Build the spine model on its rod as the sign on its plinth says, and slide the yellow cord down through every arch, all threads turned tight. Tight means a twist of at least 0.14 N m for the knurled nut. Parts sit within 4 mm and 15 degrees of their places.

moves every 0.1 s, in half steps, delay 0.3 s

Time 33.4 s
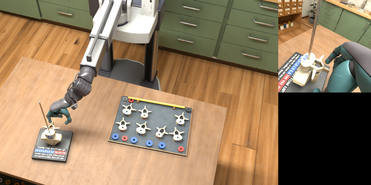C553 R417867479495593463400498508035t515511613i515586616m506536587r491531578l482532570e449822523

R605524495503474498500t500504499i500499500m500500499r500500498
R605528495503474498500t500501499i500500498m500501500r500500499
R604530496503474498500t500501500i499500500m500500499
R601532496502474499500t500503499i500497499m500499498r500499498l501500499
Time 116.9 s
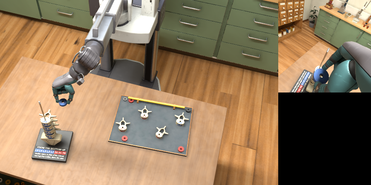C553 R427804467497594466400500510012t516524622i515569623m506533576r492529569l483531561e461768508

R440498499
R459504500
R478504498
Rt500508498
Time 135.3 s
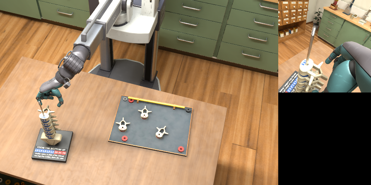C553 R413830480497593464400497501038t515508616i515585615m506537587r491531579l481532570e447791525

R605532487501494497500t500503499i500499499r500500499
R603536488501492497500t500505499i500496499m500499498r500500497l501500499
R602536486500492496500t500502499i500498500m500500499r500500499l501500500
R601536487500492496500t500502499i500498499m500500499
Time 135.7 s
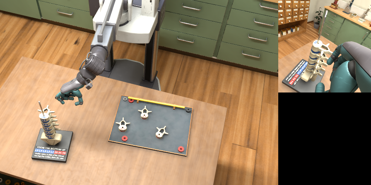C553 R435833480497593464400497501024t517518607i517577605m506537587r491531579l481532570e466794525

R601538487500490496500t500499499i500500501m500500501
R601540487500490496500m500500501
R601540487500490496500t500499500
R598540486502490496500
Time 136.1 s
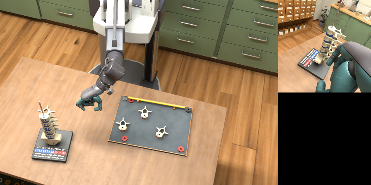C553 R458840477500593464400499496019t516521605i517575605m506536586r491531578l482532570e483800524

R598538486502490495500
R598540486500488496500
R598542486500488496500
R598542486500490496500
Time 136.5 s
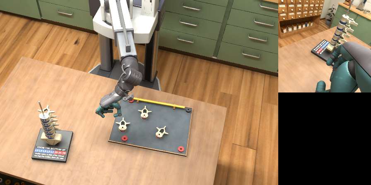C553 R479849474505593464401501489020t516521605i517575606m506536587r491531578l482532570e499806523

R600542485500490496500
R601542487500488496500
R599544488500488496500
R598542486500490496500
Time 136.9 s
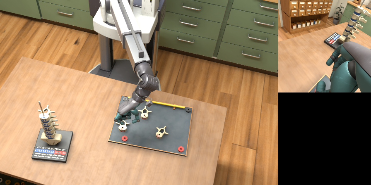C553 R501858471510593465402503481020t516521605i517575606m506536587r491531578l482532570e515813521

R598544486500492496500
R598546486501492497500
R596546487501492497500
R596548487501492497500
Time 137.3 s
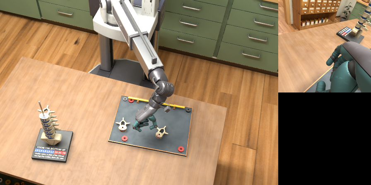C553 R522867468514593465404505474020t516521605i517575606m506536587r491531578l482532570e531821519

R594550488500494496500
R593552489501496497500
R580548491
R562542492
